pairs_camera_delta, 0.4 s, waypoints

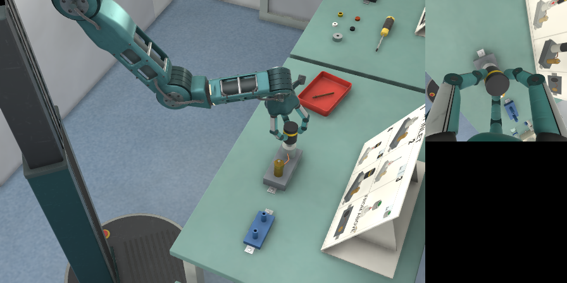R 227 -35 1535, 33 69 65, 21 62 -76, 37, tips 0 -27 152, 22 13 152, -24 14 152. Base. Camera 1272, -5 -66 -75

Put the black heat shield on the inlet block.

position x=+1 y=+16 z=+18 rotation rx=+0.3 ry=+0.5 rz=-0.5 grip=-15 thumb thumb_x=+0 thumb_y=+13 thumb_z=-5 index index_x=-15 index_y=-9 index_z=-7 middle middle_x=+15 middle_y=-11 middle_z=-8 | base forward=+0 left=+0 turn_left=+0.0
